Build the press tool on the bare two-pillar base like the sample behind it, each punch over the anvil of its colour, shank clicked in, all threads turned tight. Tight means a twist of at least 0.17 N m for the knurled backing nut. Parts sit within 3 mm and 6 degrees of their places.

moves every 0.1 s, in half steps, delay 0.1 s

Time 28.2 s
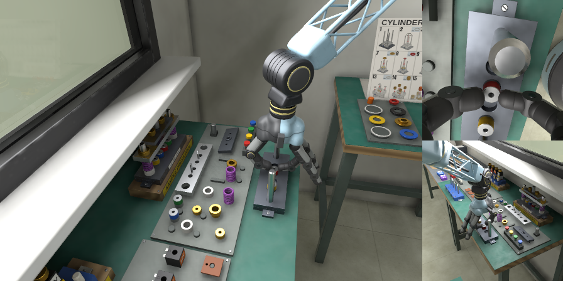C537 R535628391497600499598503482015t500479658i530609670m500517660r470606671e629495416

R500506500503478499500i500496502r500496502
R500506500503464499500
R502506501500458500500i500497502r500498501e506520510
R501506503498458499500i500495503r500498501
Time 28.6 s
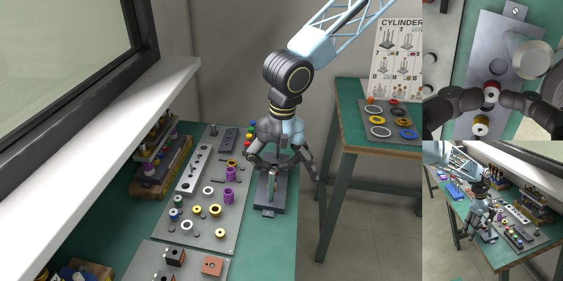C537 R535628391497600500600503498015t500479658i530605672m500517660r470601674e629495416

R502506501500458500500
R500506500500468500500i500499500
R500506500500482500500i500499500r500498501
hold
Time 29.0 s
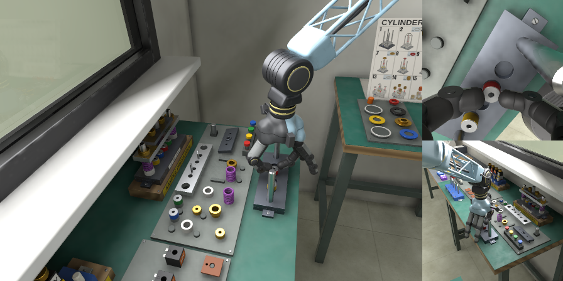C537 R535628391497600499597503523015t500479658i530600674m500517660r470600675e630497418

Ri500497501
R500500500
Ri500496501r500499500
R500500500500500500500
hold
Ri500499501r500497501
Rt500507496m500489494r500499501
R500498500t500500499i500501500m500499500r500501500
R500494500t500499500i500500499m500501500
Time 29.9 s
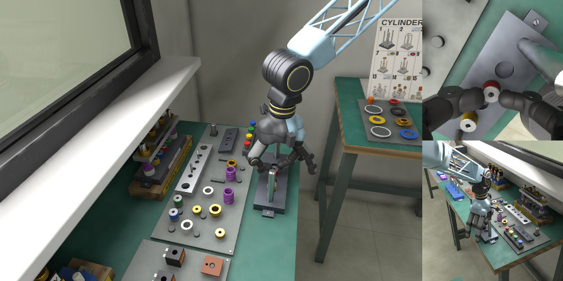C537 R535628391497600499597503524015t500479658i530595676m500517660r470597676e630497418

R500490500t500499500
R491478491500502500500
R480460473500508500500t500498500i500510495m500503500r500509495
R461442454500512500500t500496500i500515492m500506500r500515491e472468476
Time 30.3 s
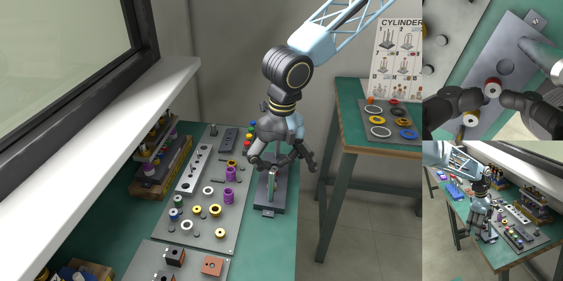C537 R534625390497600499597503523017t500478658i530595675m500518660r470598675e630496418

R448430440500516500500t500497500i500521488r500520487e458468468
R433430431500518500500r500515490e444472460
R420436429501518498500i500511493r500511491e433476452
R406450430500518500500i500509493r500506494e421492448
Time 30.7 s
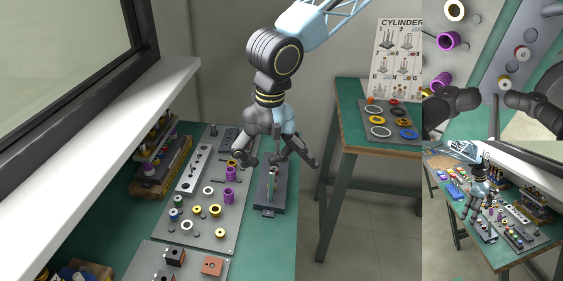C537 R522612378497600500599503511025t500475658i530617663m500523661r470619662e623489412

R394468440500516500500r500505496e412512448
R385490456500514500500
R379512471500514500500
R378532481500522500500i500501499r500504496
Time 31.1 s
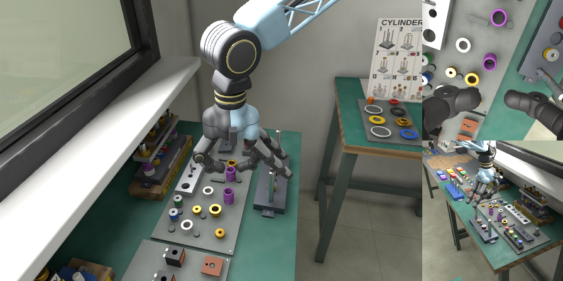C537 R501606368498600500600502500026t500474658i530624658m500523661r470622660e606491401

R384546483500532500500e409568437
R398554479501542503500r500504497e417570439
R414560474503550504500r500505496e425562437
R429556471503554504500r500503497e440554442
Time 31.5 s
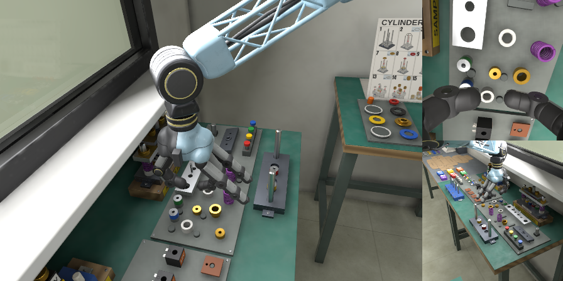C537 R479616363499600500597501477026t500474658i530625657m500523661r470623658e587504388

R442550473502550501500e451544444
R461536483502536501500e468534462
R481522494501518503500r500503498e483518482
hold
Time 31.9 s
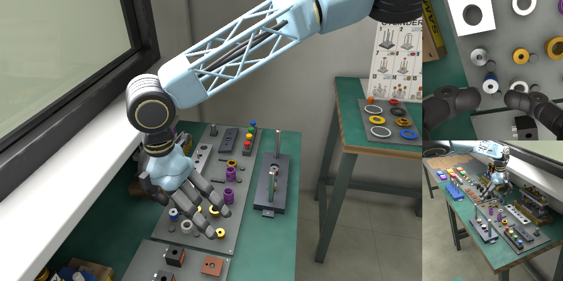C537 R468624359500600501586501449026t500474658i530625657m500523661r470622659e576514377

Rr500502498
hold
hold
R502500501
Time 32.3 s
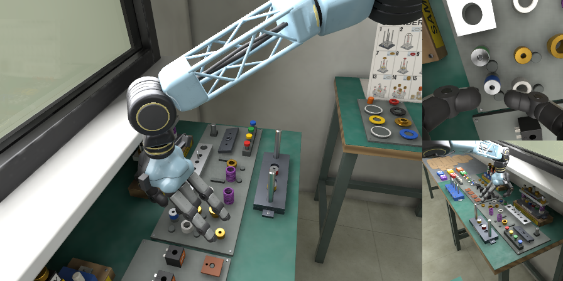C537 R468625359498600501586502448026t500474658i530625657m500523661r470625656e575515377

hold
hold
R500504500
R500510500
R500516500
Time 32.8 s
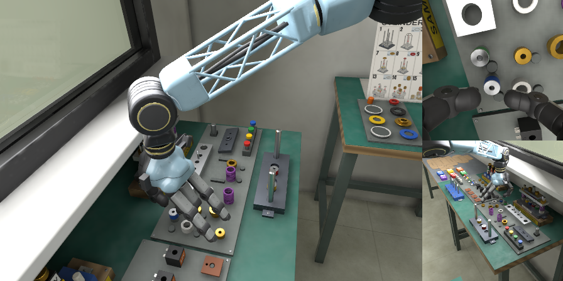C537 R468625359498600501586502448026t500474658i530625657m500523661r470625656e576515377

R500516500
R500514500
R500510500t500502500m500498500
R500506500t500505500m500494500
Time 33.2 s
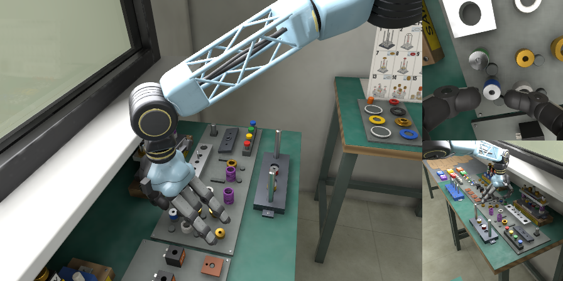C537 R468628359498600501586502448026t500474658i530625657m500523661r470625656e575516377

R500504500
Rt500504500m500494500
Rt500503500m500494500
Rt500499500m500499500
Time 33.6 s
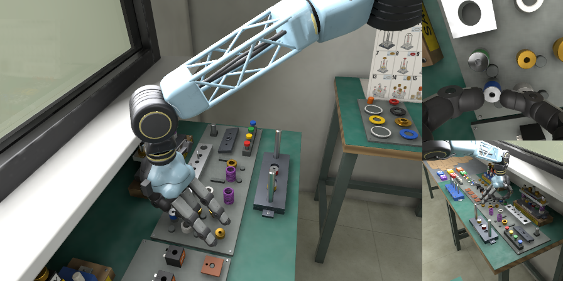C537 R468629359498600501586502448016t500479658i530625657m500518661r470625656e575517377

Rt500501498i500498502m500495497r500498502
Rt500505496i500493506m500491494r500493506
R503496499t500508495i500493506m500487492r500493506
R502488501i500492506m500488493r500492506
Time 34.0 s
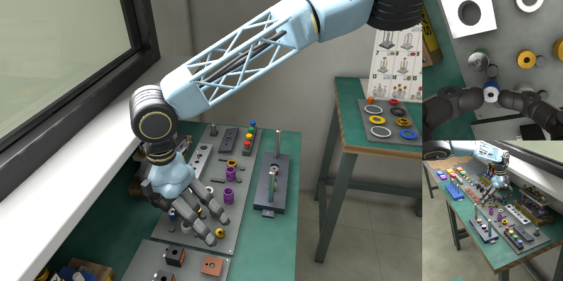C537 R468629359498600501586502448015t500478658i530622659m500516660r470623659e575517377

R511474501503502499500t500510495i500492506m500486493r500492506
R529460505501504498500i500492506r500492506
R554444509500508500500i500492505r500492505e543436542
R576434519500510500500i500492505r500492505e562422557
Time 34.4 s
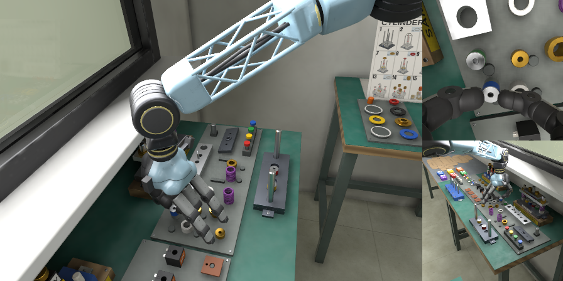C537 R471625359499600502585502447014t500478658i530612667m500516660r470613666e577512378

R593430526500510500500i500492505r500492505
R604432531498510499500i500492505r500492505
R612438541498508499500i500493504r500492504
R616448550e596426557
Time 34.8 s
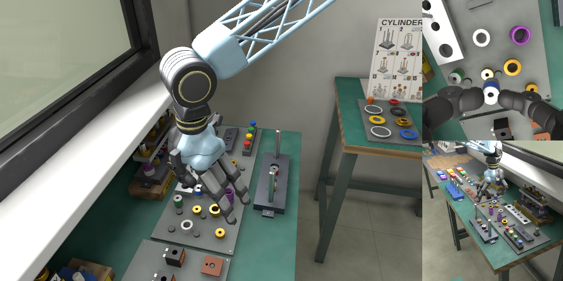C537 R488612363498600502581503442014t500478658i530603673m500516660r470603673e591495389

R614464553e596442554
R607484558499498497500r500496501e591458550
R598504558499494497500e578474545
R591526554499492497500
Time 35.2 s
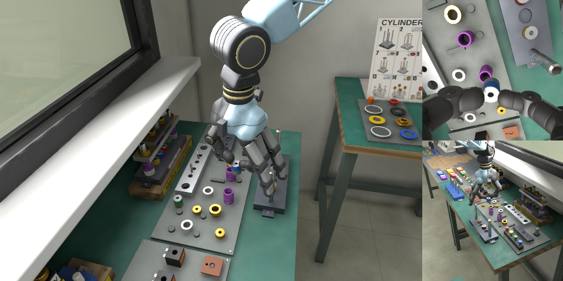C537 R510605373497600502580503441014t500478658i530599675m500516660r470596675e610482400

R578546545499492497500
R569562533499492497500
R553568520499492497500
R541568509498494499500e511534522
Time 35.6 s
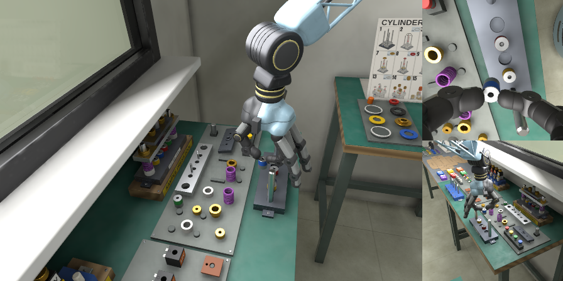C537 R527613382499600502584502445014t500478658i530598675m500516660r470594676e621481407

R527554501500496500500
R512532500
R503510499
hold
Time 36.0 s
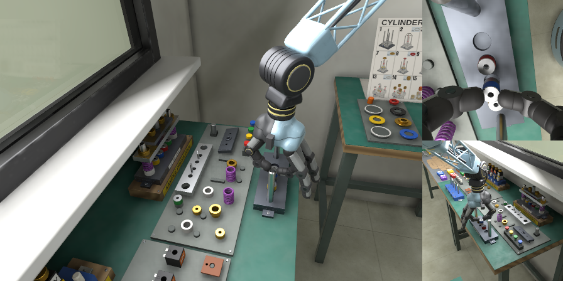C537 R533624384499600501585502448014t500478658i530598675m500516660r470594676e622486410

hold
hold
Rt500511494m500484492r500501500
R500500500499500502500t500514492m500480489
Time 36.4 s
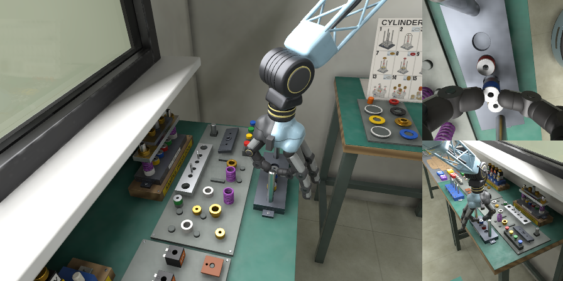C537 R533624383499600502585502448014t500478658i530598675m500516660r470594676e622486410

R502504501498500504500i500499500m500480488
R502508501t500515491m500478487
R502510501i500499500
R500512500i500497501
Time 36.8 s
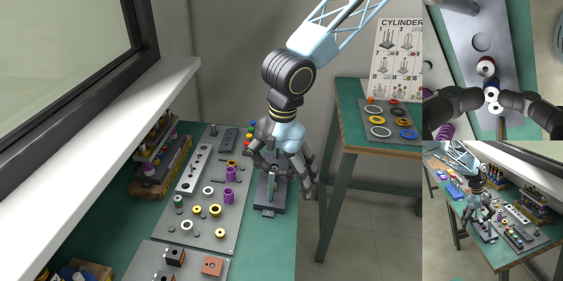C537 R533625384497600501585503448014t500479659i530597675m500516661r470595676e623487410

R500512500
R500512500
R500514500
R500516500
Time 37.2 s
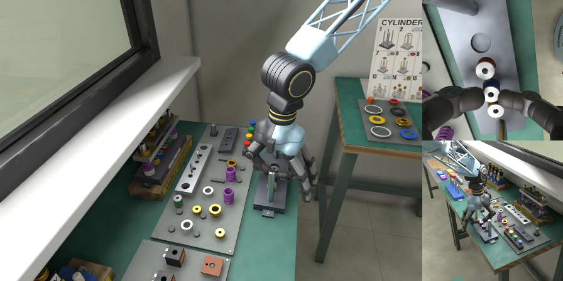C537 R533627384497600501585503448014t500479659i530595676m500516661r470595676e622488410

R502516501
R502520501
R500524500
R501528498
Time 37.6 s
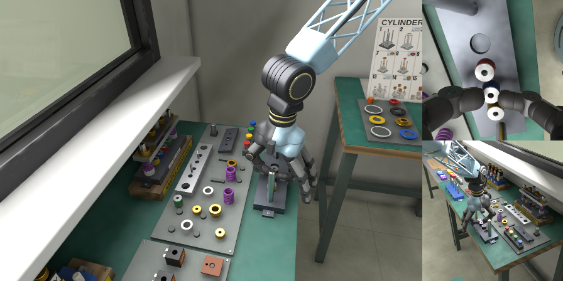C537 R533628384497600501585503448014t500479658i530595676m500516660r470595676e622488410

R501528498
R503530499t500514494
R503534499e495528509
R500500500e502500501
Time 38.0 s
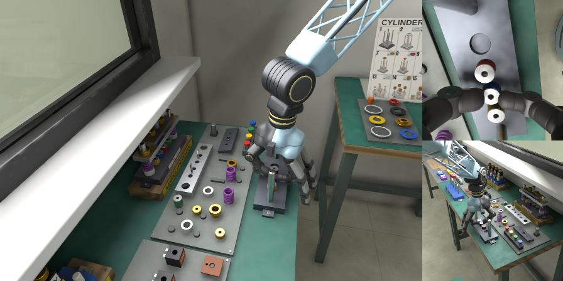C537 R533629384496600501585504448015t500479656i530595676m500517658r470595676e621489410

hold
hold
hold
hold
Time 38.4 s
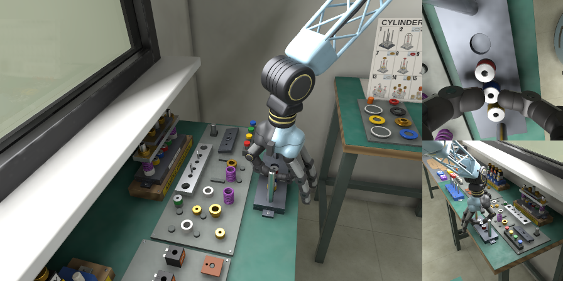C537 R533629384497600501585503448013t500479658i530595676m500516660r470595676e621489410

hold
R503502499
R503498499
hold
R500498500
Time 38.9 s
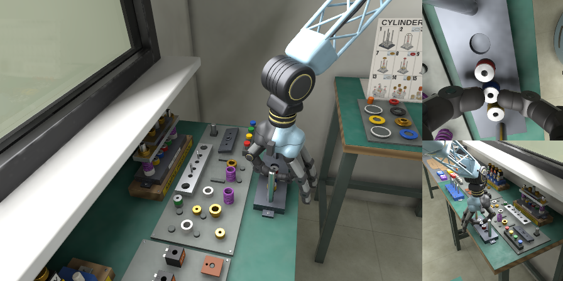C537 R533629384497600501585503448013t500479659i530595676m500515661r470595676e622488410

Rt500515491m500478486
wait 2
R502502501500484500500
R501504503497468501500
R501504503497458501500
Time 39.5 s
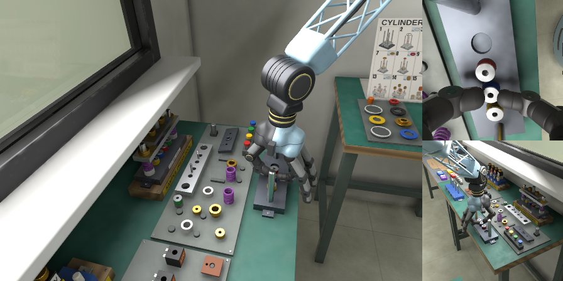C537 R533628384497600501589503454013t500479659i530595676m500515661r470595676e622488410

R500500500500504500500
hold
hold
R500500500500500500500
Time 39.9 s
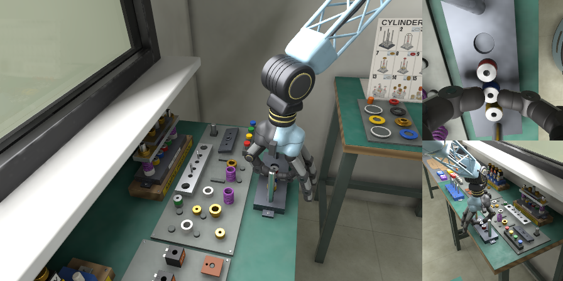C537 R533628384497600500589503455013t500479659i530595676m500515661r470595676e622488410

hold
Rt500512493m500482489
Rt500505498m500493497
R500498500t500499500m500500501
R500494500m500501500
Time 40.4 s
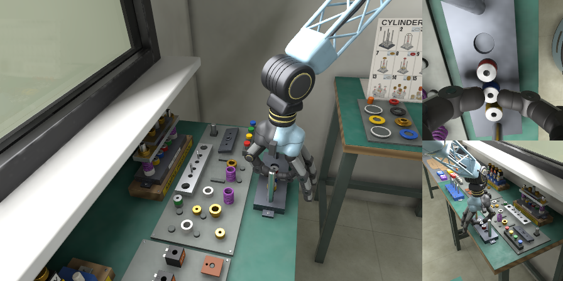C537 R533628384497600500589503455013t500479659i530595676m500515661r470595676e622488410

R498486499m500500499e506496501
R495470497500504500500i500504498m500502500r500504498e506484497
R489450496500506500500t500497500i500516492m500505500r500515492e507476492
R477434492501510498500t500495500i500517491m500508500r500520488e501464485
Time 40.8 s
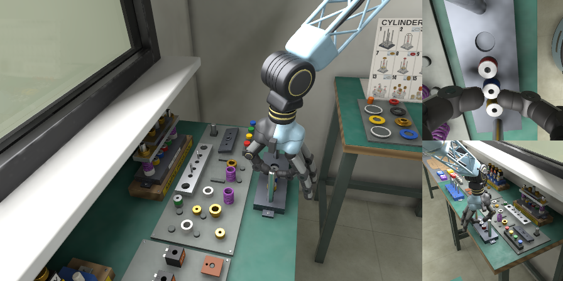C537 R532626384497600500589503454014t500478659i530595676m500516661r470596676e623487410

R470428488501514498500t500496499i500516490r500519488e494466481
R458428482500516500500t500499499i500513490r500515489
R453436474500518500500i500512490
R440450467500518500500i500509493r500506495
